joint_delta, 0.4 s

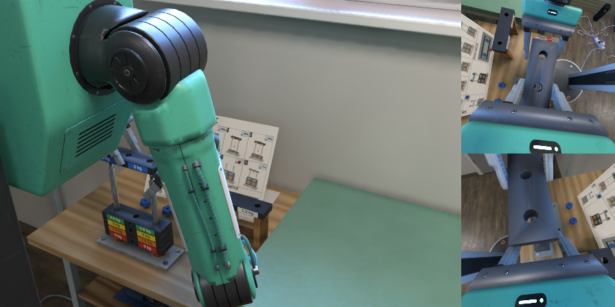R joints 3 13 -35 110 43 -78 130, 397 29 237, 1 65 -76, 100 -1 1, 74. L joints 10 35 -32 123 58 -87 -42, 399 120 304, -2 -50 -87, -100 1 2, 56. Torso joints 914. Base. Camera -443 -647 920, 77 42 -48, 48 -88 -1

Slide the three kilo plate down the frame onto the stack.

R501496497498496501502500 L498501498502496502501490
